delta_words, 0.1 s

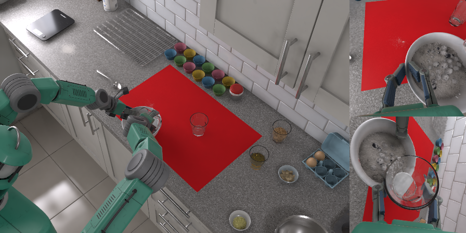R -105 1361 1032, 21 70 68, 55 -66 51, 68. L -196 1417 1127, 54 77 34, 67 -15 -72, 6. Camera 1493, 0 79 61, 100 1 0

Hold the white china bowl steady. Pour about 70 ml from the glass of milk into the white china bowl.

R up 3 near 8 tipnear 1 cw 7 tipleft 7 close 14 L left 1 up 1 tipaway 0 close 2
